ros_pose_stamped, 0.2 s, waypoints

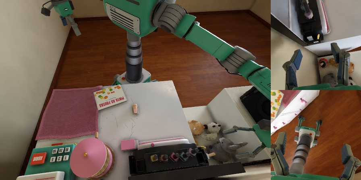R 395 -64 283, 0 0 -100, 0 -100 0, 116. L 293 803 149, 53 -41 -74, -63 -78 -2, 70. Base. Camera 617 615 637, -41 -40 -82, -70 72 0
right_pose: {position: {x: 0.3954, y: -0.0639, z: 0.2833}, orientation: {x: 1.000, y: 0.000, z: -0.001, w: 0.001}}
right_gripper: {position: 0.1160}
left_pose: {position: {x: 0.2931, y: 0.8025, z: 0.1492}, orientation: {x: 0.878, y: -0.316, z: 0.341, w: 0.112}}
left_gripper: {position: 0.0704}
base: {forward: 0.0000, left: 0.0000, turn_left: 0.000}

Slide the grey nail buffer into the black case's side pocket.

finished: true
